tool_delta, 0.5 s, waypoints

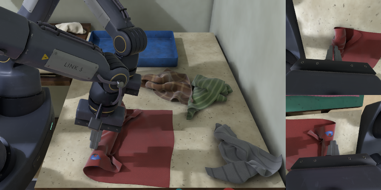R -126 552 544, -24 97 0, -97 -24 1, 0. L -86 551 694, -24 97 0, 97 24 0, 5. Base. Camera 611, 0 59 81, 100 0 0

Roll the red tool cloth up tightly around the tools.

R501502507493500500501 L502503506507500500496
